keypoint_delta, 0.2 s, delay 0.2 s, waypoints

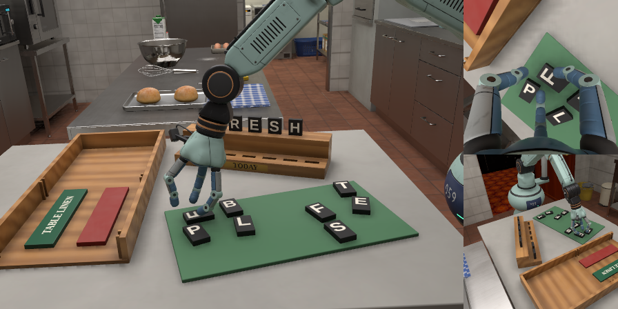R -103 428 811, -31 94 -13, 88 34 34, 47, tips 0 -32 147, 27 16 146, -28 16 146. Base. Camera 481, -2 37 93, 100 4 0

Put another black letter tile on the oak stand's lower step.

R501516502496499498503501502t500500499i501500500m500501500 B500500500
